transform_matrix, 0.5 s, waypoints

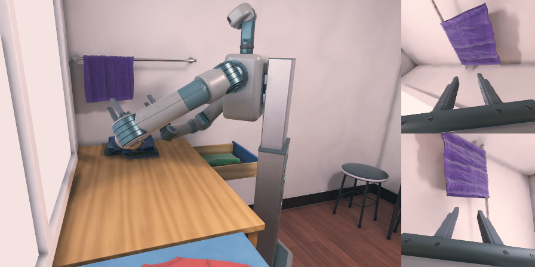R 614 -19 1075, 73 -39 56, -50 26 83, 49. L 694 200 1076, 76 -32 56, 52 -22 -83, 50. Base. Camera -243 1285 1335, 36 -89 -28, -92 -38 3
right matrix: 0.468 -0.500 0.729 0.614 0.884 0.261 -0.388 -0.019 0.004 0.826 0.564 1.075; gripper: 0.049
left matrix: -0.391 0.515 0.763 0.694 -0.920 -0.218 -0.324 0.200 -0.001 -0.829 0.559 1.076; gripper: 0.050
base: 0.000 0.000 0.000

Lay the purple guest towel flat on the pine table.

right matrix: 0.468 -0.500 0.729 0.614 0.884 0.261 -0.388 -0.019 0.004 0.826 0.564 1.033
left matrix: -0.391 0.515 0.763 0.694 -0.920 -0.218 -0.324 0.200 -0.001 -0.829 0.560 1.035
